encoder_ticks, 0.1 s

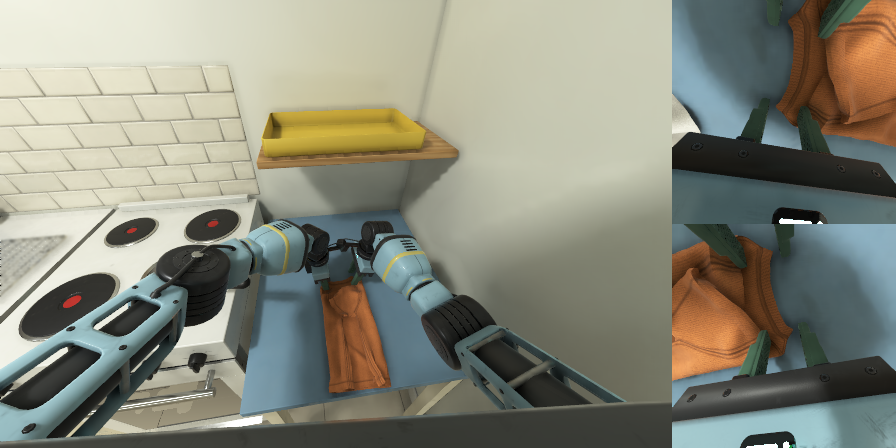R joints 56 -2 -23 43 31 -83 -80, 570 -86 819, 2 28 -96, 99 11 5, 38. L joints 81 -3 -110 39 98 -58 -44, 556 11 817, 5 -13 -99, -100 -9 -4, 38. Torso joints 514. Base. Head -3 40. Camera 101 -4 1448, 76 -4 -64, -5 -100 0
2686,2023,1784,2541,2396,1099,1135,38,2975,2018,801,2488,3160,1390,1552,38,514,0,0,2048,2017,2504

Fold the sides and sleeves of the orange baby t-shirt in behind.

2675,2028,1784,2562,2398,1077,1143,38,2975,2015,798,2497,3158,1375,1566,38,513,0,0,2048,2017,2504
